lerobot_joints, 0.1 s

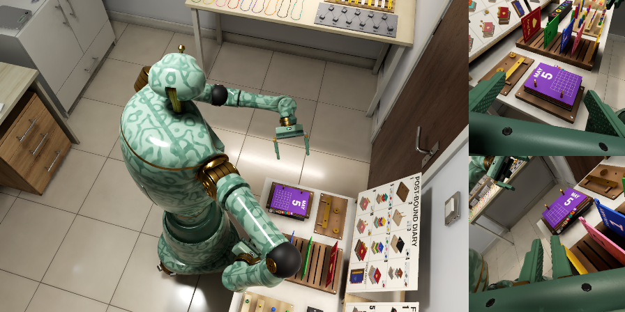R joints -2 105 -106 126 35 88 -30, 115 -374 204, 78 47 -41, 31 -86 -39, 13. L joints 55 -3 -56 58 -106 85 -114, 433 -167 200, -38 -81 -45, -85 49 -18, 110. Torso joints 373. Base. Camera -187 -711 1521, 27 44 -86, 84 -55 -2
{"right_j1.pos": -1.6, "right_j2.pos": 105.4, "right_j3.pos": -105.8, "right_j4.pos": 126.2, "right_j5.pos": 35.1, "right_j6.pos": 88.5, "right_j7.pos": -30.5, "right_grip.pos": 11, "left_j1.pos": 55.0, "left_j2.pos": -3.3, "left_j3.pos": -55.7, "left_j4.pos": 57.6, "left_j5.pos": -106.2, "left_j6.pos": 85.2, "left_j7.pos": -113.9, "left_grip.pos": 100, "t1.pos": 372.9, "forward.pos": 0.0, "left.pos": 0.0, "turn_left.pos": 0.0}

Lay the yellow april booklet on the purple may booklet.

{"right_j1.pos": -2.3, "right_j2.pos": 105.7, "right_j3.pos": -107.0, "right_j4.pos": 119.3, "right_j5.pos": 33.4, "right_j6.pos": 84.5, "right_j7.pos": -35.5, "right_grip.pos": 11, "left_j1.pos": 55.0, "left_j2.pos": -3.4, "left_j3.pos": -55.7, "left_j4.pos": 57.3, "left_j5.pos": -106.2, "left_j6.pos": 85.2, "left_j7.pos": -114.1, "left_grip.pos": 100, "t1.pos": 373.8, "forward.pos": -0.1, "left.pos": 0.0, "turn_left.pos": 0.0}
